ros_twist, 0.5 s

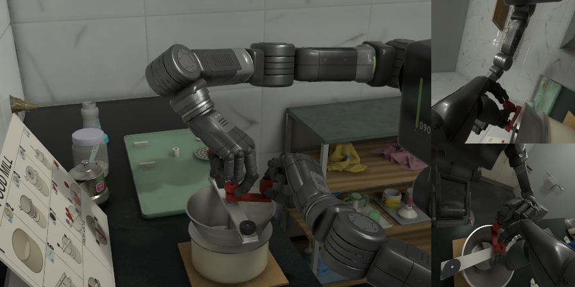R 519 20 173, 0 0 -100, -72 69 -1, 21, tips 15 27 124, 24 63 126, 6 63 126, -10 40 66, -21 39 59. L 452 46 178, 41 -80 -44, 39 59 -71, 14, tips 15 -32 124, 24 -62 125, 7 -61 125, -10 -40 65, -21 -39 59. Base. Camera 739 738 589, -23 -88 -41, -97 26 -1

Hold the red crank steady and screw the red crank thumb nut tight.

right_twist: {linear: {x: 0.001, y: -0.001, z: 0.000}, angular: {x: 0.00, y: 0.00, z: -1.45}}
right_gripper: {position: 0.004}
right_thumb: {thumb_x: 0.003, thumb_y: 0.023, thumb_z: -0.005}
right_index: {index_x: -0.002, index_y: -0.007, index_z: -0.002}
right_middle: {middle_x: 0.000, middle_y: -0.006, middle_z: -0.005}
right_ring: {ring_x: 0.000, ring_y: 0.000, ring_z: -0.010}
right_little: {little_x: 0.002, little_y: 0.001, little_z: -0.007}
left_twist: {linear: {x: 0.000, y: -0.001, z: 0.000}, angular: {x: 0.00, y: 0.00, z: 0.00}}
left_gripper: {position: 0.013}
left_thumb: {thumb_x: 0.000, thumb_y: 0.000, thumb_z: 0.000}
left_index: {index_x: 0.000, index_y: 0.000, index_z: 0.000}
left_middle: {middle_x: 0.000, middle_y: 0.000, middle_z: 0.000}
left_ring: {ring_x: 0.000, ring_y: 0.000, ring_z: 0.000}
left_little: {little_x: 0.000, little_y: 0.000, little_z: 0.000}
cmd_vel: {linear: {x: 0.000, y: 0.000}, angular: {z: 0.000}}
